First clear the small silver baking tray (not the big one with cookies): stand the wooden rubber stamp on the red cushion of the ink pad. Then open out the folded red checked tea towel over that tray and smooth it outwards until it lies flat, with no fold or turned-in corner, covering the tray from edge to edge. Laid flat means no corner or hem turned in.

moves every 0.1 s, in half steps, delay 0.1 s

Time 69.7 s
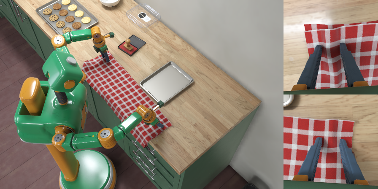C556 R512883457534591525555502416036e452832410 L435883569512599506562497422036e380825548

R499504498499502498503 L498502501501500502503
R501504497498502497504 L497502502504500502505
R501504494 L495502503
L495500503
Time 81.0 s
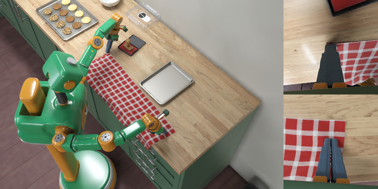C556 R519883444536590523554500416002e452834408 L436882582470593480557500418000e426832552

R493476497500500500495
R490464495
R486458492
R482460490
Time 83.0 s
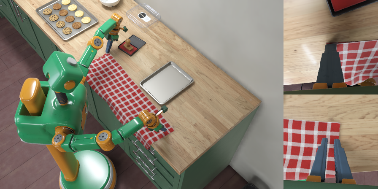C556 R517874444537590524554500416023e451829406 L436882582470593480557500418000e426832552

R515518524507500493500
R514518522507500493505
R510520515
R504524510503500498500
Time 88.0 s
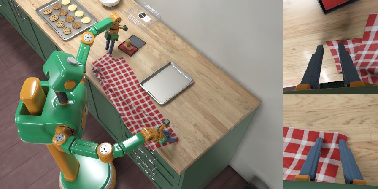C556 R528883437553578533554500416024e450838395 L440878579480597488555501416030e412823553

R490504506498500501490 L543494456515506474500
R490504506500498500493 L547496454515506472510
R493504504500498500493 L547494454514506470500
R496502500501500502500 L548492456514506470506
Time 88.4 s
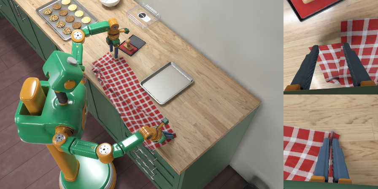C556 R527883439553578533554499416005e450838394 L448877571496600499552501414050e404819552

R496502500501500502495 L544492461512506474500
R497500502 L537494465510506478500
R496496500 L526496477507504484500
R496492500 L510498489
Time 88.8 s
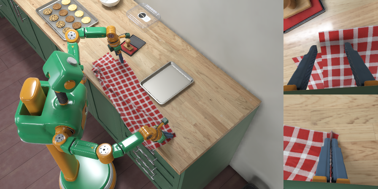C556 R526883439552579533554499416002e450838395 L458875563515598509548501412056e398817550

R497486502
R495482503 L499498498499502498500
R496486500
R496494498
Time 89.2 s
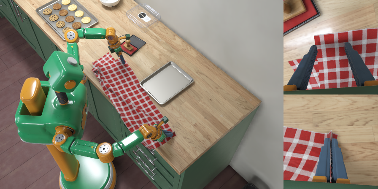C556 R526881440552579533554500416002e450836395 L459875562518598510547500412056e398817550

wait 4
L497500499
R496500498
L497500499
hold
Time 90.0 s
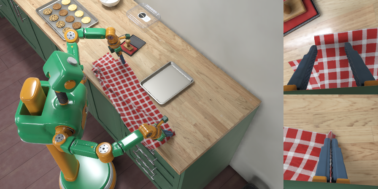C556 R526880440552579533554500416002e450836395 L459875562518598509547500412056e398817550

hold
L501512494502498499500
L505526490
L505530490500498500500
L502528492
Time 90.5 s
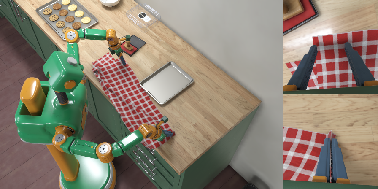C556 R526880440552579533554500416002e450836395 L460878561519598510548500412056e398817550

L500522496
L498514497500498500491
L499508494
L501508494500500500490
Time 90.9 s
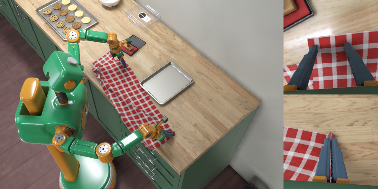C556 R526880439552578533554500416002e450836395 L461882560518598510549500413047e399818551

L503506493
L505506492498500501490
L504506491
L504506491500500500490
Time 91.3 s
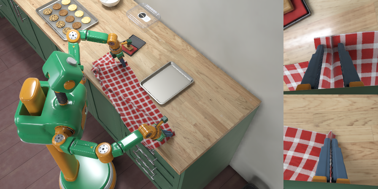C556 R526880439552579533554500416002e450836395 L461882559518598510549500413028e400818551

L504506488
L504506488499500498491
L504506491
L504506491498500501495
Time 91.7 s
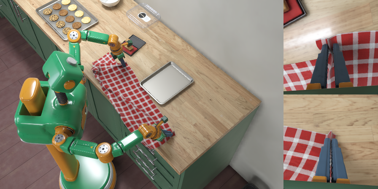C556 R526880439552579533554500416002e450836395 L462882557518598511549500413009e401818551

L505506490
L504506491
L501504494
hold
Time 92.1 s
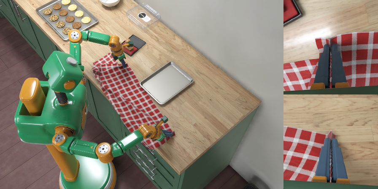C556 R526880439552579533554500416002e450836395 L463882555518598511549500413002e402818551

L501502497
L499500498
L496496498
L492492495
R496498498 L489488493
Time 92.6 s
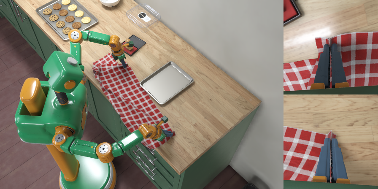C556 R526880440552579533554500416002e450836395 L464882555518598510549500413002e402818551

L485488491
hold
hold
hold
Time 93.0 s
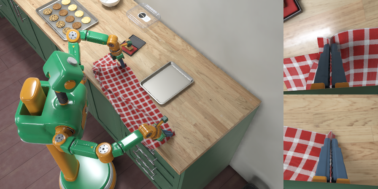C556 R526880439552579533554500416002e449836395 L462880554518598510549500413002e400817550

R491498494 L490496492501502497500
R483492487 L480490484502502496500
R475486478 L469486477504500495500
R471482476 L466482472505502492500
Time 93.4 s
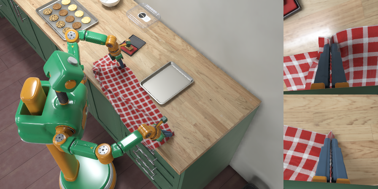C556 R524879439552579533554499416002e449835392 L460879552519597511548500412002e397816549

R468470475502500499500 L465468470506504487500
R468456475504498495500 L468454471508504483500e439514486
R469436472506498491500 L471436473512506478500e439538496
R469420472507500489500 L475418475515508472500e446552501
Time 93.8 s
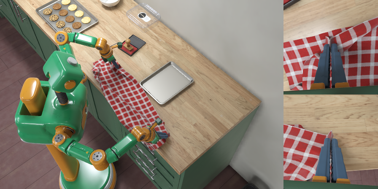C556 R518872433554577535554500416002e444832384 L453873546529594515547500412002e385815545

R470412474507500489500 L476412477514508470500e462556507
R470410474509498487500 L476408477513508468500e480550510
R471410473509498487500 L478408476515508467500e486532504
R471408473510498486500 L477408474515510467500e494520501
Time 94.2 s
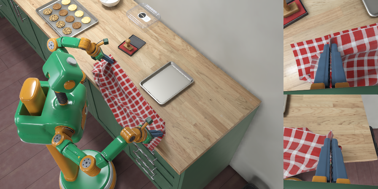C556 R511851427561568540555500416002e434826374 L447851540554581524540500409002e374828545

R469406470511498484500 L475406471513510468500e492506495
R470406467510498482500 L473404468511510469500
R468404464513498480500 L469404463510510470500e486486485
R466402460515498479500 L467402459509510469500e492484486
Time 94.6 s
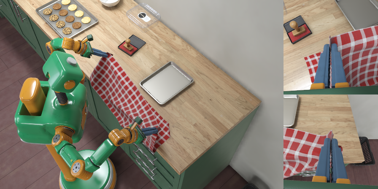C556 R505833421567559545556500417002e428824371 L442833534571565527535500406002e372829544

R467404459515498479500 L468402456510510468500e493480485
R468404461516496476500 L468402456509512469500e494478483
R468404461516496476500 L467402459508512467500e497476483
R469406463517498478500 L467404459506512468500e499474484
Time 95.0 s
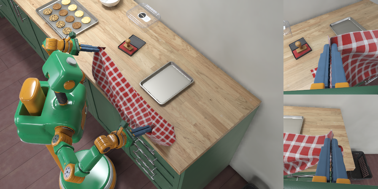C556 R498812412575541552557500418002e421824367 L434811525586544525528500404002e370824540

R473412468515498479500 L470408460505510471500e500470481
R477414472513498480500 L472410463505510473500e501470478
R481418474513500483500 L473416468504510476500e502472477
R483424477513500483500 L475422471503508479500e510468482
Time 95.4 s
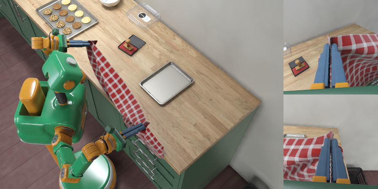C556 R492789403579521558559500419002e419820368 L427789515596521519520500402002e369816533

R487436482509500485500 L479432478503506482500e522464491
R489448486509498487500 L484446482502506485500e528468496
R494472494 L492470491501504490500e519482500
R500492500 Le508494502
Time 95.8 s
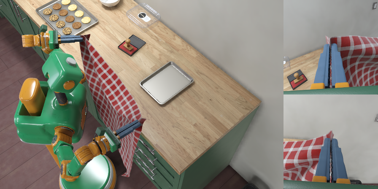C556 R489776399580509560560500420002e419816370 L422776509598510516516500401002e374809531

hold
hold
hold
hold
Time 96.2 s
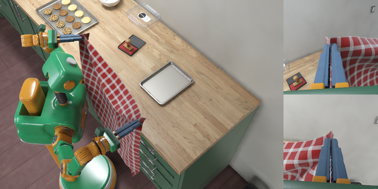C556 R489776399580509560560500420002e419816370 L422775509598509515516500401002e374809531

R499500503
R500500504 L500502504
hold
L499500503
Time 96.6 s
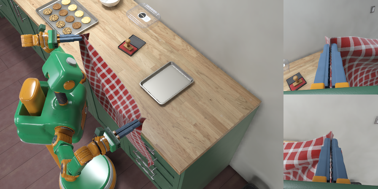C556 R489776400580509560560500420002e419816370 L422775510598509515515500401002e374809532

hold
hold
hold
hold
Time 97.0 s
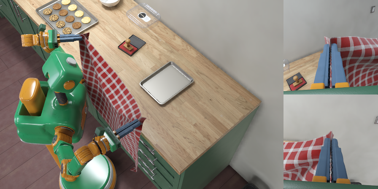C556 R489776400580509560560500420002e419816370 L422775510598509515515500401002e374809532

hold
hold
hold
hold
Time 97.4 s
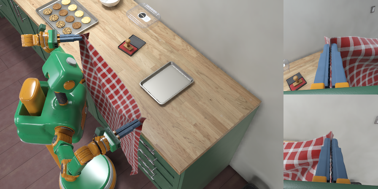C556 R489776400580509560560500420002e419816370 L422775510598509515515500401002e374809532

hold
hold
hold
hold
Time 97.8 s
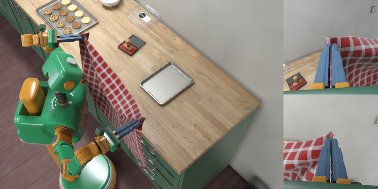C556 R489776400580509560560500420002e419816370 L422775510598509515515500401002e374809532

hold
hold
hold
hold
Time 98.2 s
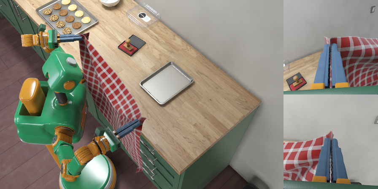C556 R489776400580509560560500420002e419816370 L422775510598509515515500401002e374809532

hold
hold
hold
hold
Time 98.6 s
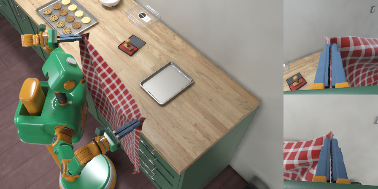C556 R489776400580509560560500420002e419816370 L422775510598509515515500401002e374809532

hold
hold
hold
hold
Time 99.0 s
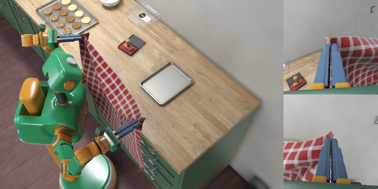C556 R489776400580509560560500420002e419816370 L422775510598509515515500401002e374809532

hold
hold
hold
hold
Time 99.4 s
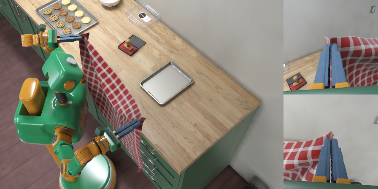C556 R489776400580509560560500420002e419816370 L422775510598509515515500401002e374809532

hold
hold
hold
hold
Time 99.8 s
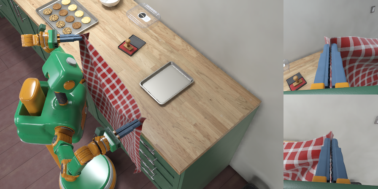C556 R489776400580509560560500420002e419816370 L422775510598509515515500401002e374809532

hold
hold
hold
hold
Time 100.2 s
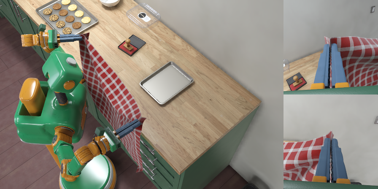C556 R489776400580509560560500420002e419816370 L422775510598509515515500401002e374809532

hold
hold
hold
hold
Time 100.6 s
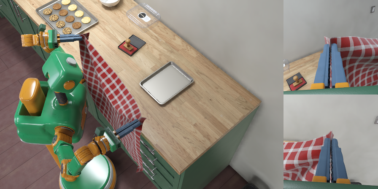C556 R489776400580509560560500420002e419816370 L422775510598509515515500401002e374809532

hold
hold
hold
R502522503497502502500 L502524503499500503500
R507548503494502506500 L508548505500500507500
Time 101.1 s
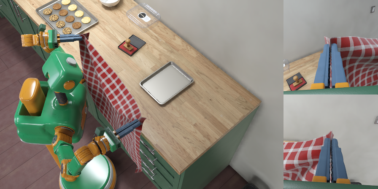C556 R489776400580509560560500420002e419817369 L423776510598509515515500401002e374810533

R510568505493502511500 L513568509499500510500
R514584508491504515500 L518584510497500514500
R519588512489504516500 L527586516496500517500
R523582518489504516500 L534582524497500518500e514534534
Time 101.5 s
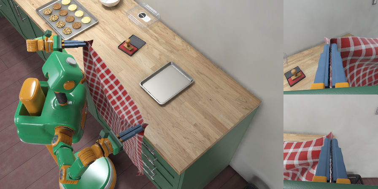C556 R491790400581517557557500418002e417823365 L425790511598515515516500401002e375815539

R532572525490506514500 L545574531498498520500e511536529
R539566528491508513500e507502503 L557568538497496521500e514532526
R542562530491508513500 L562564542497496521500e529526531
R542560530493508511500 L563562543497496521500e545522533
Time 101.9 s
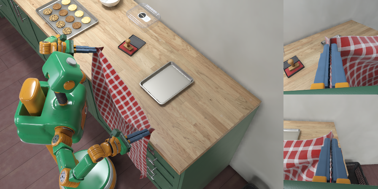C556 R498807405580530551554500416002e417826364 L436807518594529516517500401002e379823546

R543562532493508511500 L563562543497496521500e540526529
R543560532493508511500 L563562543496496519500e529528520
R542558530495508510500 L562560542497496518500e525528517
R541556528495508510500 L562558542499496517500e523524514
